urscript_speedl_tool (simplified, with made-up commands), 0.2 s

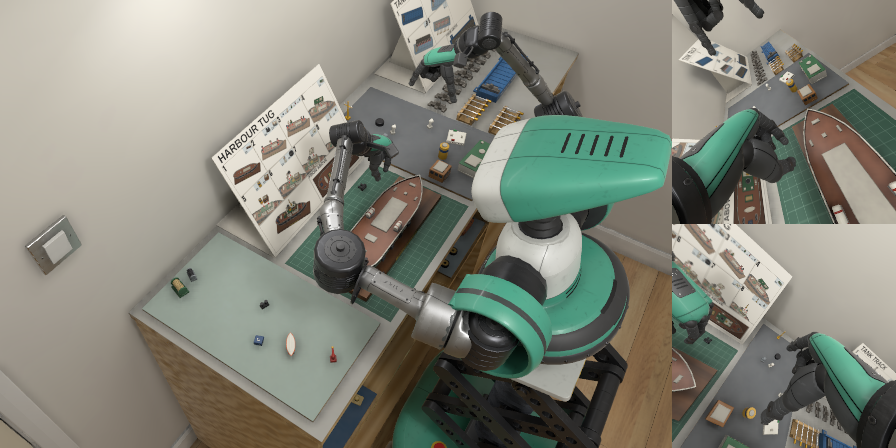R 242 900 1176, -1 100 0, -83 -1 55, 72, tips 15 -12 123, 15 105 124, 6 44 74, -9 40 66, -21 39 60. L 115 1037 1023, 11 99 -5, -54 2 -84, 11, tips 15 -29 124, 16 -66 126, 6 -44 73, -10 -40 65, -21 -40 58. Base. Camera 1155, 0 77 64, 100 0 0

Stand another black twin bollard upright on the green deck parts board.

right: speedl(in_tool([0.000, 0.000, 0.000, 0.00, 0.00, 0.00]), a=5)
right: rq_move(65)
right: set_thumb([0.000, 0.000, 0.000])
right: set_index([0.000, 0.000, 0.000])
right: set_middle([0.000, 0.000, 0.000])
right: set_ring([0.000, 0.000, 0.000])
right: set_little([0.000, 0.000, 0.000])
left: speedl(in_tool([-0.071, -0.022, 0.010, -0.03, 0.12, 0.04]), a=5)
left: rq_move(205)
left: set_thumb([0.000, 0.000, 0.000])
left: set_index([0.000, 0.000, 0.000])
left: set_middle([0.000, 0.001, 0.005])
left: set_ring([0.000, 0.000, 0.000])
left: set_little([-0.001, 0.000, 0.007])
set_base([0.000, 0.000, 0.00])
